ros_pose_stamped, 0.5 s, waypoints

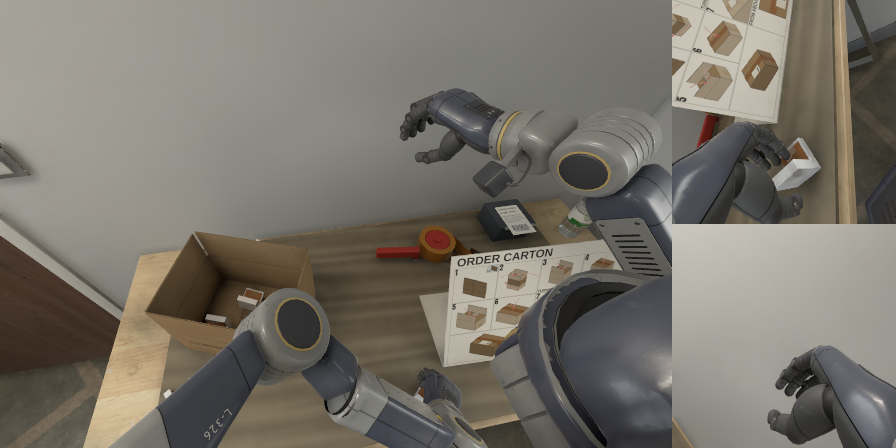R 442 -289 517, 55 15 -82, 79 21 57, 25, tips 15 26 124, 21 67 126, 4 66 125, -13 67 121, -27 69 109. L 144 -249 60, 15 24 -96, -48 86 14, 43, tips 15 -18 124, 21 -76 125, 4 -76 125, -13 -77 121, -28 -79 109. Base. Head -20 50. Camera 104 -30 803, 60 -22 -77, -34 -94 0
right_pose: {position: {x: 0.4425, y: -0.2889, z: 0.5171}, orientation: {x: 0.581, y: 0.756, z: 0.238, w: 0.182}}
right_gripper: {position: 0.0252}
right_thumb: {thumb_x: 0.0150, thumb_y: 0.0265, thumb_z: 0.1244}
right_index: {index_x: 0.0215, index_y: 0.0671, index_z: 0.1257}
right_middle: {middle_x: 0.0044, middle_y: 0.0663, middle_z: 0.1251}
right_ring: {ring_x: -0.0128, ring_y: 0.0674, ring_z: 0.1214}
right_little: {little_x: -0.0273, little_y: 0.0692, little_z: 0.1094}
left_pose: {position: {x: 0.1444, y: -0.2489, z: 0.0600}, orientation: {x: -0.241, y: 0.960, z: 0.100, w: 0.102}}
left_gripper: {position: 0.0434}
left_thumb: {thumb_x: 0.0146, thumb_y: -0.0177, thumb_z: 0.1242}
left_index: {index_x: 0.0213, index_y: -0.0761, index_z: 0.1251}
left_middle: {middle_x: 0.0042, middle_y: -0.0762, middle_z: 0.1252}
left_ring: {ring_x: -0.0126, ring_y: -0.0766, ring_z: 0.1213}
left_little: {little_x: -0.0275, little_y: -0.0789, little_z: 0.1094}
base: {forward: 0.0000, left: 0.0000, turn_left: 0.000}
head: {pan: -0.350, tilt: 0.872}

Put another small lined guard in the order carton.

right_pose: {position: {x: 0.4427, y: -0.2887, z: 0.5168}, orientation: {x: 0.581, y: 0.756, z: 0.238, w: 0.182}}
right_gripper: {position: 0.0253}
right_thumb: {thumb_x: 0.0152, thumb_y: 0.0259, thumb_z: 0.1244}
right_index: {index_x: 0.0214, index_y: 0.0671, index_z: 0.1257}
right_ring: {ring_x: -0.0128, ring_y: 0.0675, ring_z: 0.1214}
right_little: {little_x: -0.0272, little_y: 0.0689, little_z: 0.1094}
left_pose: {position: {x: 0.1443, y: -0.2491, z: 0.0506}, orientation: {x: -0.238, y: 0.961, z: 0.100, w: 0.101}}
left_gripper: {position: 0.0323}
left_thumb: {thumb_x: 0.0146, thumb_y: -0.0258, thumb_z: 0.1242}
left_index: {index_x: 0.0213, index_y: -0.0681, index_z: 0.1251}
left_middle: {middle_x: 0.0042, middle_y: -0.0682, middle_z: 0.1252}
left_ring: {ring_x: -0.0126, ring_y: -0.0686, ring_z: 0.1213}
left_little: {little_x: -0.0275, little_y: -0.0719, little_z: 0.1094}
base: {forward: 0.0001, left: 0.0001, turn_left: 0.000}
head: {pan: -0.352, tilt: 0.872}
